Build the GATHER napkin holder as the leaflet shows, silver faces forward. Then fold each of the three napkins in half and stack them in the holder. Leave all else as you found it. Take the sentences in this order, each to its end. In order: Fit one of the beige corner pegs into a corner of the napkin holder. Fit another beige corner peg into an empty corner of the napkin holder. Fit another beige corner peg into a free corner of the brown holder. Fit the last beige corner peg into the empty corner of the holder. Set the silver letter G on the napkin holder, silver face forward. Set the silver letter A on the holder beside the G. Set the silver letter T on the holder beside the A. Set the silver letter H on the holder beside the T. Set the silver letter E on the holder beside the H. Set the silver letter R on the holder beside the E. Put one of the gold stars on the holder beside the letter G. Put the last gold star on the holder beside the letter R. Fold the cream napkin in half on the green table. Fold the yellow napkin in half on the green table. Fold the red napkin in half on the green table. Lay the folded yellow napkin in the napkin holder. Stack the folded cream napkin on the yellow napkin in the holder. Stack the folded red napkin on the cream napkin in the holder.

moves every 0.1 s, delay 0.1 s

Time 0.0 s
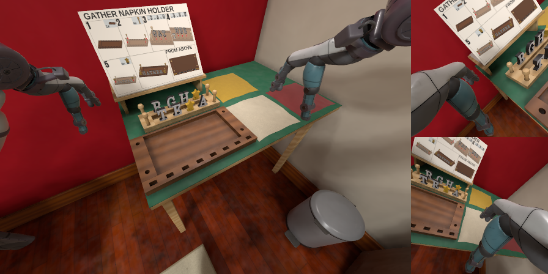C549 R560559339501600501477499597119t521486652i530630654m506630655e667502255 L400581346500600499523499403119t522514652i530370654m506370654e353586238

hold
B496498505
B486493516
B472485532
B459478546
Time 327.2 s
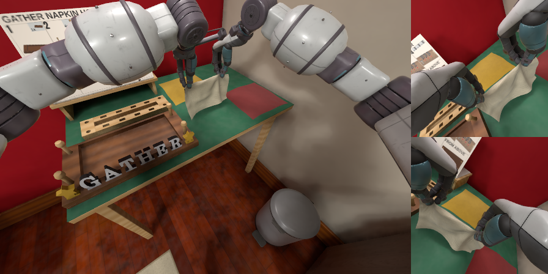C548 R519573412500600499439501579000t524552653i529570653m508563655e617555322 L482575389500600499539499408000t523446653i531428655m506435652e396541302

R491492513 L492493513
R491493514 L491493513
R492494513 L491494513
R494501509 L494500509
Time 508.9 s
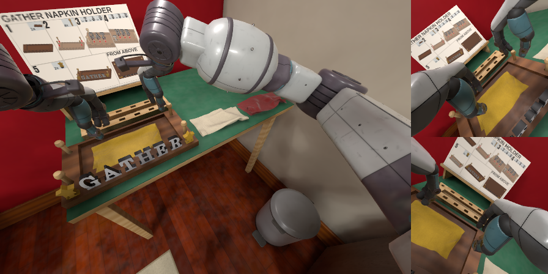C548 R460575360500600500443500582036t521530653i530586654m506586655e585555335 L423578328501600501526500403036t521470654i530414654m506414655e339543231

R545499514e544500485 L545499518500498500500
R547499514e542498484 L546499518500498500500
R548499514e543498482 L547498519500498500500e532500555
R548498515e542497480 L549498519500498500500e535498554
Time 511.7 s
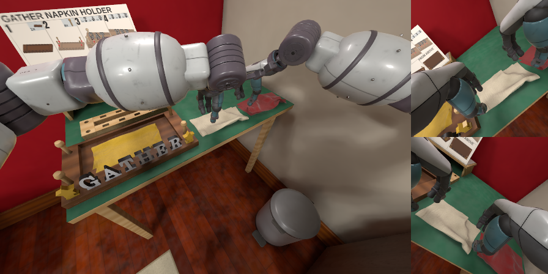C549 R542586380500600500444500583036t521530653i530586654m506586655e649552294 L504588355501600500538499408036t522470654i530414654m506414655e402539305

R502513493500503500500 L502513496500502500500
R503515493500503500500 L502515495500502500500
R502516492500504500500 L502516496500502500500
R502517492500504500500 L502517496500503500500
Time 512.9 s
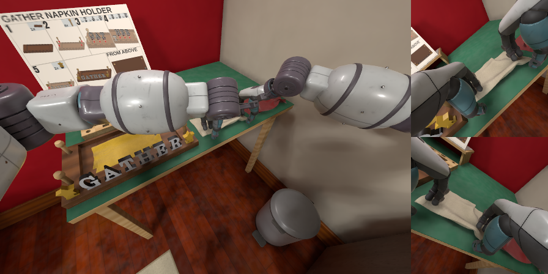C549 R544605374499600500453500588036t521530653i530586654m506586655e653556288 L506607352500600499532499405036t522470654i530414654m506414655e401548303

R500505500 L500504500
L500502500
hold
hold
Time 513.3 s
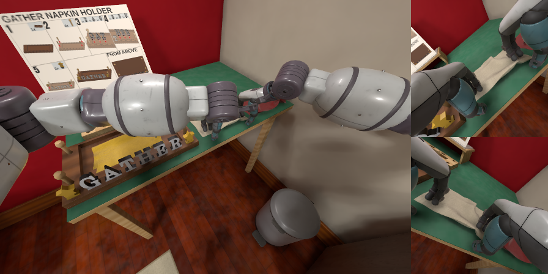C549 R544607374499600500453499588036t521530653i530586654m506586655e653556288 L506609352500600500533500405036t522470654i530414654m506414655e401549303

R499501500 L500501500
R500502500
R500502500
L500501500m500499500
L499501501
R499500501 L498501503
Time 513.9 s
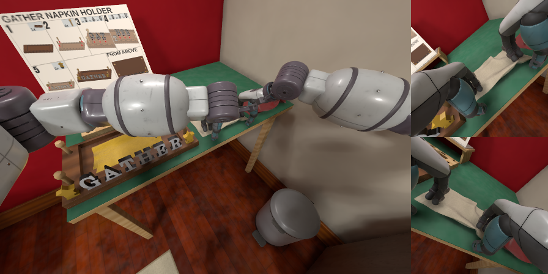C548 R544608374499600500453499588036t521530653i530586654m506586655e653557288 L506609352500600500533500405036t522470654i530414654m506414655e401549303

R499500502 L497501505
R499500502 L496501506
R499500502 L496501506m501499500
R498500502 L495501507i500498501
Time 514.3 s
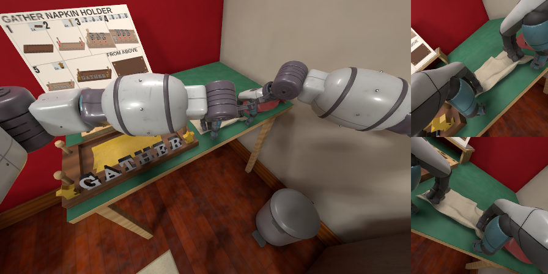C548 R543607375499600500453499588036t521530653i530586654m506586655e652557289 L505609354500600500532500405035t522470654i530415654m506414654e400549303

L495501507
R499501502 L496501507m500499500
R499501502 L497501506m499500500
R499500502 L497501504
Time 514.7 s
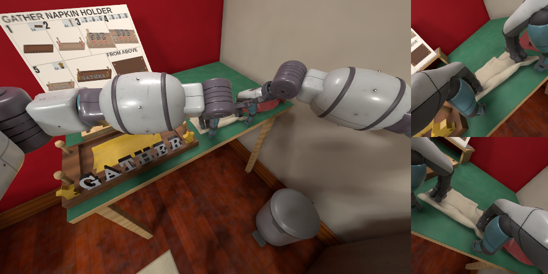C548 R543607375499600500453499588036t521530653i530586654m506586655e652557289 L503609357500600500533500405036t522470654i530415655m507413654e399549302

L498501502
Li500497500
hold
hold
hold
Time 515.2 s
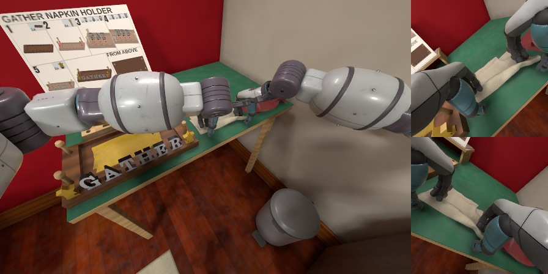C548 R543607376499600500453499588036t521530653i530586654m506586655e651558290 L502609358500600500532500405036t522470654i530413655m506413654e398550302

R499501501t500504500i500498500m500497500 L500501501t500496499i500502500m500502500
R499501502t500506500i500496500m500495500 L500501502t500494499i500505500m500505500
R499501503t500506500i500496500m500495500 L499501503
R499501503t500505500i500496500m500495500 L499502503t500497500i500505500m500505500
R499501503t500505500i500496500m500495500 L499502503t500498500i500505500m500505500
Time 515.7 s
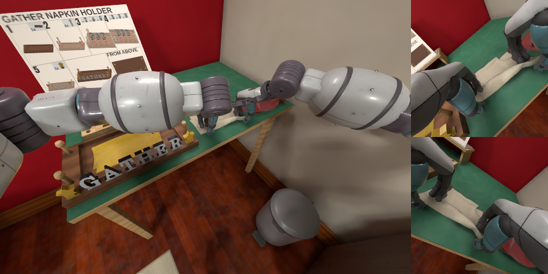C548 R542608377499600500453499588026t522536653i530582654m506581655e651558290 L502609358500600500533500405027t522465653i530418655m506418654e398550302

R499501503t500505500i500496500m500495500 Lt500498500i500505500m500504500
R498501503t500505500i500496500m500495500 L500502502t500497500i500505500m500505500
Rt500505500i500496500m500495500 L500502502i500506500m500505500e498498500
R499501502t500505500i500496500m500495500e499498503 L499502503t500497500i500506499m500505500e499497500
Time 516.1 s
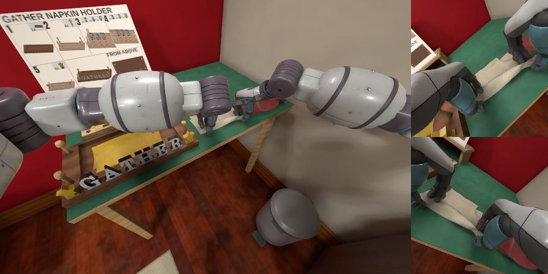C548 R542608378499600500453499588014t522542654i530577654m506574654e650558291 L501609360500600500533500405019t522462653i530423655m506424654e398550302

R499501502t500505500i500495500m500495500 Lt499497500i500507499m500505500
R499501503t500506500i500495500m500495500 L500502502t499497500m500505500
R499501503t499506500i500495500m500495500 L500501502t500497500i500504500m500505500
Rt499507499i500495500m500495500 L500501502t500496500i500504500m500505500
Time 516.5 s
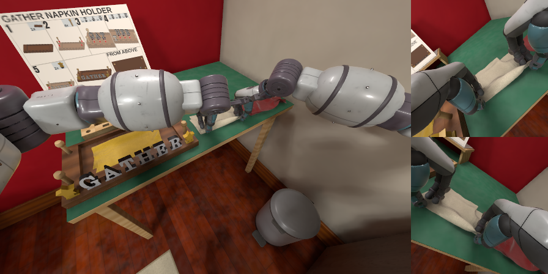C548 R541607379499600500453499588004t522546654i530571655m506569655e650558292 L501609360500600500533500405008t521459653i530429654m506431654e398548302

Rt499508499i500495500m500495500 Lt500496500i500504500m500505500
Rt500505499i500494500m500494500 Lt500496500i500505500m500505500
Ri500493499m500499499 Lt500496500i500505500m500505500
Rt500507498m500498499 Lt500496500i500505500
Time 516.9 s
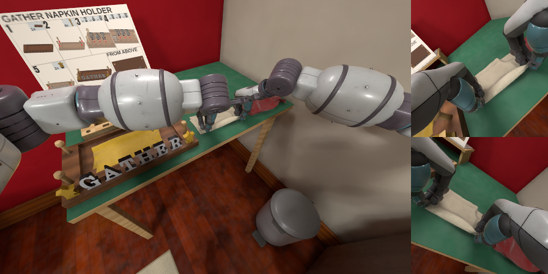C548 R541607379499600500453499588000t522546655i530568656m506564656e650558292 L501609361500600500533500405000t522454653i530434655m506437655e398548302

Rt500512496i499494497m500497498 Lt500496500i500505499
Rt501516495i499492496m500495498 Lt500495500
Rt501519494i499490496m501495498 Lt500494499i500503499
Lt500493499
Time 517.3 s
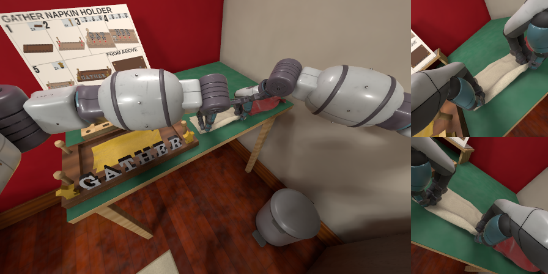C548 R541607379499600500453499588000t521548654i530567655m505563654e650558292 L501609361500600500533500405000t522452654i530437655m505438655e398548302

Lt500495499i500502499
Lt500493498i499505498m500503499
Lt501488496i499508497m501505498
Lt501486495i499510496
hold
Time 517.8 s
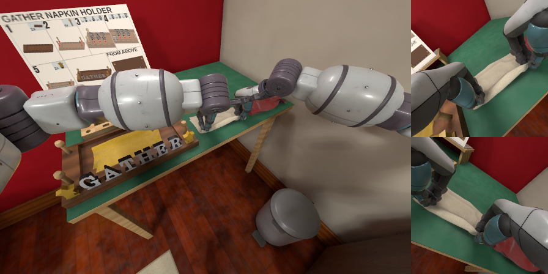C548 R541607379499600500453499588000t521548654i530567655m506563654e650558292 L501609361500600500533500405000t521450654i530437655m506440654e398548302

R500501501
R499499501 L500499500
R499497501 L500496500
R499494502 L500493500
R499492502 L500491500
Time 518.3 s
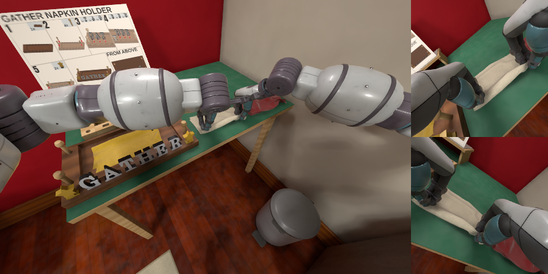C549 R541607379499600500453500588000t521548654i530567655m506563654e649558292 L501608361500600500533499405000t521449653i530436655m506441654e398548302

R499493502 L500492500
R499495501 L500495500
hold
L500499501
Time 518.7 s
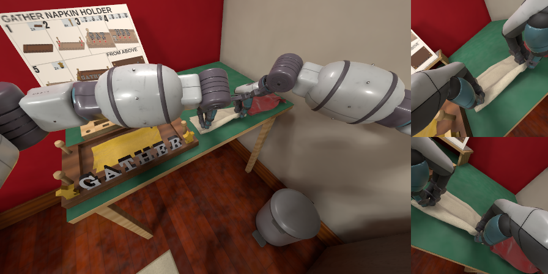C549 R540604380499600500453500588000t521548654i530567655m506563654e649557293 L501606361500600500532500405000t521449653i530436655m506441654e398547302

hold
hold
Lt500501500i500499500m500494500
R500499501 L500499499t500507501i500493501m500493500
R499497502 L501498499t500518501i500484501m499479501
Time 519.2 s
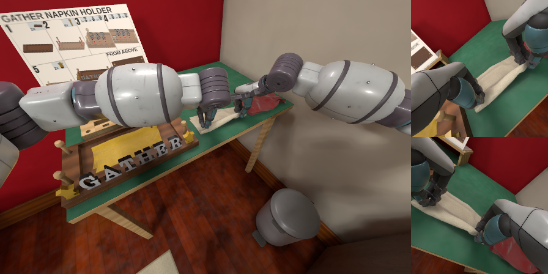C549 R540604380499600500453499588000t521548654i530567655m506563654e649557293 L501605361500600500533500405000t521449653i530435655m506440654e398547302

R498495503 L501497499t500521500i500478500m499476502
R498493503 L500496500t501516499i500483499m500483500
R498493503 L500495499m500491499
R498492503 L500494499
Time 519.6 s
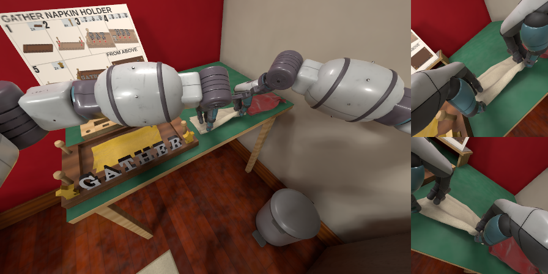C549 R540603381499600500453499588000t521549654i530567655m506563655e648557294 L501604360500600500532500405030t521467654i530417655m505417655e398546302

R497492504500500499500 L501494499t500501500m500498500
R497492504 L501495500e501494501
R497492504 L501495499
R499493503 L500495499
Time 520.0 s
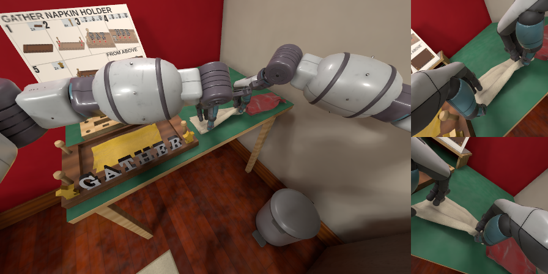C549 R539599382500600500453500588000t521549654i530567655m506563654e647557296 L501602360500600500533500405040t522472653i530412655m506412654e398545303

R499494502 L500496499
R499496502 L500498500
L500499500
R499499501 L500499500
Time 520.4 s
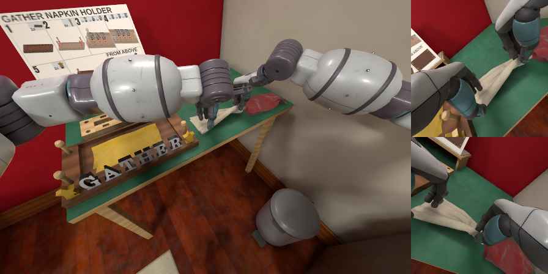C548 R538596383500600500453500588000t521549654i530567655m506563654e646557297 L501600360500600500533500405040t522472653i530412655m506412654e398544303

hold
hold
hold
R499497500 L502501500
R498493499 L504502500
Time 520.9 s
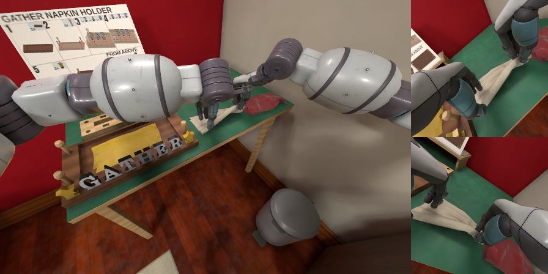C549 R538596384500600500453500588000t521549654i530567655m506563654e645557298 L501600360500600500533500405040t522472653i530412655m506412654e398544303

R498491499 L505503500500499500500
R498491499 L505503499
R498491500 L506505499500499500500
R498490499 L505507500500499500500
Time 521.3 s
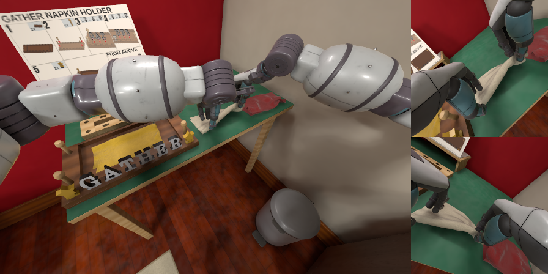C549 R537593383500600500453500588000t521549654i530567655m506563654e645556298 L503601360500600500533499406040t522472653i530412655m506412654e400545304

R498491499 L504509500500499500500
R498492499 L503509500500499500500
R498495500 L502509499
R499498500 L501509500e501502500
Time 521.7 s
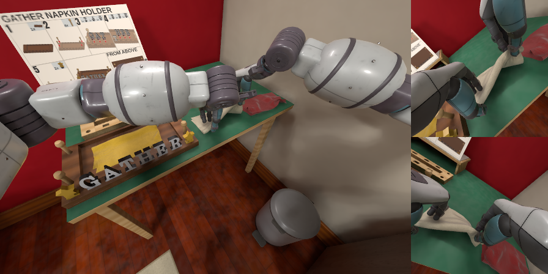C549 R536589383500600500453500588000t521549654i530567655m506563654e644555299 L505604360500600499535499406040t522472653i530412655m506412654e402547304

L500509500e500501500
Re501496500 L500507500
L500506500
L500504500
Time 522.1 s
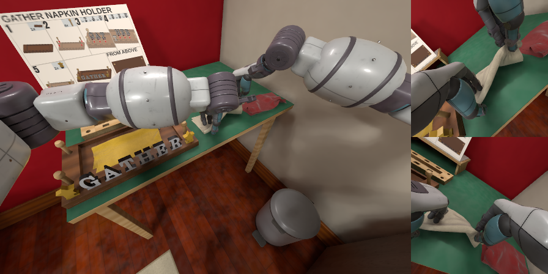C549 R536589383500600500453500588000t521549654i530567655m506563654e644555300 L505608359500600499535499406040t522472653i530412655m506412654e402548304

hold
L500501500
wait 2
L499500501t500496500i500504500m500503500
L499501502t500495500i500506500m500505500
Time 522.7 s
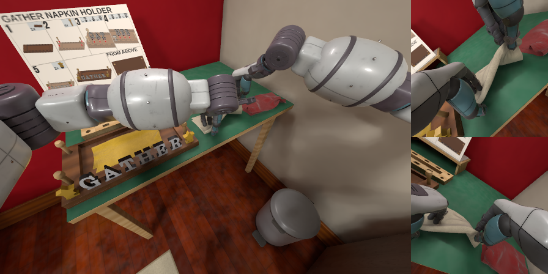C549 R536589383500600500453500588000t521549654i530567655m506563654e644554300 L505609360500600500535499406040t522472653i530412655m506412654e403549304

L499501503t500495500m500505500
L499501503t500496500i500506500m500505500
Lt500496500i500506500m500505500
L499501502t500496500i500506500m500505500
